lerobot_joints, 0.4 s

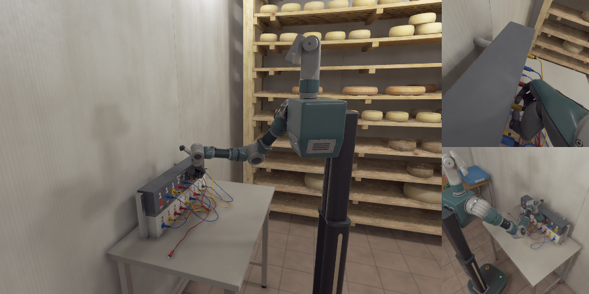R joints 27 31 -21 84 6 -100 131, 578 -359 155, 42 6 -91, -39 -89 -23, 5, tips 14 34 105, 18 62 109, 6 45 63, -10 42 56, -22 42 51. Torso joints 867. Base. Camera 411 1027 733, -1 -96 -27, -100 1 -2
{"j1.pos": 27.0, "j2.pos": 30.9, "j3.pos": -20.6, "j4.pos": 83.5, "j5.pos": 6.1, "j6.pos": -100.1, "j7.pos": 131.3, "grip.pos": 5, "thumb_x.pos": 14.4, "thumb_y.pos": 33.9, "thumb_z.pos": 105.2, "index_x.pos": 18.0, "index_y.pos": 62.1, "index_z.pos": 108.9, "middle_x.pos": 6.2, "middle_y.pos": 45.2, "middle_z.pos": 63.3, "ring_x.pos": -10.2, "ring_y.pos": 42.5, "ring_z.pos": 56.5, "little_x.pos": -22.3, "little_y.pos": 41.8, "little_z.pos": 51.5, "t1.pos": 866.6, "forward.pos": 0.0, "left.pos": 0.0, "turn_left.pos": 0.0}

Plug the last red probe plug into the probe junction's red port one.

{"j1.pos": 26.9, "j2.pos": 31.0, "j3.pos": -20.5, "j4.pos": 83.9, "j5.pos": 6.1, "j6.pos": -100.4, "j7.pos": 131.3, "grip.pos": 11, "thumb_x.pos": 17.3, "thumb_y.pos": 28.3, "thumb_z.pos": 106.9, "index_x.pos": 17.6, "index_y.pos": 65.8, "index_z.pos": 108.1, "middle_x.pos": 6.2, "middle_y.pos": 44.4, "middle_z.pos": 72.3, "ring_x.pos": -10.1, "ring_y.pos": 40.5, "ring_z.pos": 64.6, "little_x.pos": -21.4, "little_y.pos": 39.2, "little_z.pos": 58.0, "t1.pos": 866.6, "forward.pos": -0.2, "left.pos": 0.1, "turn_left.pos": 0.0}
